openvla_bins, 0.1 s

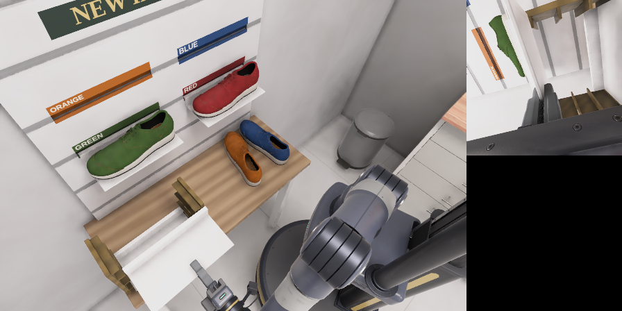R -98 289 769, -67 -64 39, -5 55 83, 4. Base. Camera 1006, 4 -58 -81

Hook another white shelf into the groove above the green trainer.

125 112 120 128 128 128 0 128 128 128
